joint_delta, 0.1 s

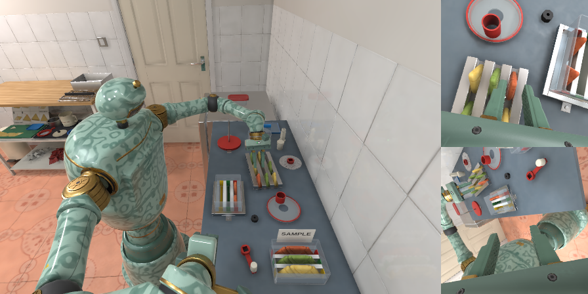R joints 106 65 -69 76 -95 130 -20, 483 -349 307, -2 71 -71, 0 -71 -71, 46. L joints 94 49 -84 90 -98 79 -59, 569 193 107, 15 -49 -86, -96 -27 -1, 25. Torso joints 295. Base. Camera 574 -596 790, -18 78 -59, 98 20 -4

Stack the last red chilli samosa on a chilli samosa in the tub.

L495498499500499495501500 B500500500
